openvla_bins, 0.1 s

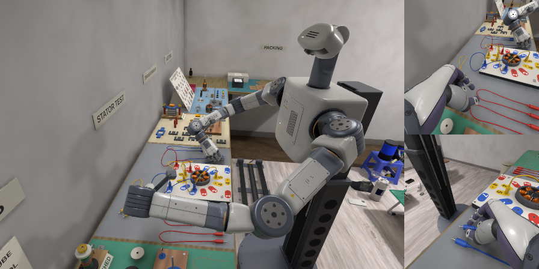R 105 129 1270, 55 64 53, 27 47 -84, 0, tips 15 36 124, 18 57 125, 7 43 70, -9 41 62, -21 39 56. L -131 236 782, 38 63 68, 58 41 -70, 8, tips 15 -30 125, 15 -63 125, 6 -43 74, -10 -40 66, -22 -39 60. Base. Camera 744, 3 -88 -48

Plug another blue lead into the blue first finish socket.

128 119 122 119 116 142 0 128 126 129 128 130 129 128 128 127 128 128 127 129 129 127 128 128 128 128 128 128 22 128 128 128 128 128 128 128 128 128 128 128 128 128 128 128 128 128 128
